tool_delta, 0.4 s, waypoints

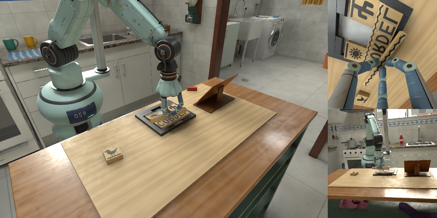R 15 410 631, 1 100 -1, 53 -2 -85, 15, tips 0 -17 146, 14 8 145, -10 6 146. Base. Camera 496, -1 53 85, 100 2 0

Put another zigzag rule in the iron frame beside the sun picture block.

R514406500501500486486t500505498i501498500m500496499 B500500500
